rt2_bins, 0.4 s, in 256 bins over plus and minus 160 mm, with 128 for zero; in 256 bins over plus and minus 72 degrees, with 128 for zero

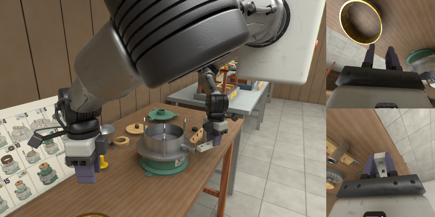R 189 -29 60, 0 0 -100, -92 39 0, 25. L 305 521 189, -1 0 -100, 53 -85 0, 30. Base. Camera -71 789 505, 50 -79 -34, -84 -54 1

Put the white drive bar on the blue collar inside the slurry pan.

0 136 158 193 128 128 136 253 128 128 128 128 128 128 174 128 128 128
